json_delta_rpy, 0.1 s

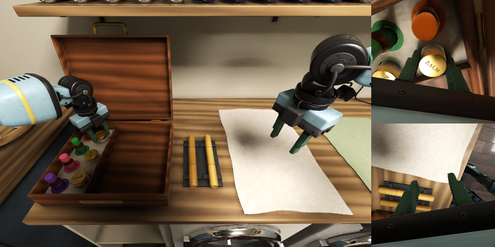R 421 -259 197, 0 0 -100, -90 -43 0, 50. L 577 334 53, 0 -1 -100, 83 -56 0, 43. Base. Head 0 42. Camera 147 0 505, 74 0 -67, 0 -100 0

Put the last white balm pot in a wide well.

{"left": {"position": {"x": 0.1, "y": 0.2, "z": -2.8}, "grip": 0.30}}
